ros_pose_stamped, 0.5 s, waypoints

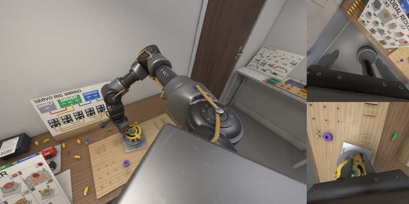R 465 -348 128, 0 0 -100, 98 -22 0, 31. L 521 359 445, 0 0 -100, 0 -100 0, 110. Base. Head -60 42. Camera 92 -73 755, 37 -64 -67, -87 -50 0
right_pose: {position: {x: 0.4648, y: -0.3479, z: 0.1281}, orientation: {x: 0.780, y: 0.625, z: -0.002, w: 0.001}}
right_gripper: {position: 0.0309}
left_pose: {position: {x: 0.5214, y: 0.3593, z: 0.4450}, orientation: {x: 1.000, y: 0.000, z: 0.000, w: 0.000}}
left_gripper: {position: 0.1100}
base: {forward: 0.0000, left: 0.0000, turn_left: 0.000}
head: {pan: -1.047, tilt: 0.732}

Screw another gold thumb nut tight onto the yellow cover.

right_pose: {position: {x: 0.4649, y: -0.3480, z: 0.1287}, orientation: {x: 0.512, y: 0.859, z: -0.002, w: 0.001}}
right_gripper: {position: 0.0157}
left_pose: {position: {x: 0.5214, y: 0.3595, z: 0.4449}, orientation: {x: 1.000, y: 0.000, z: 0.000, w: 0.000}}
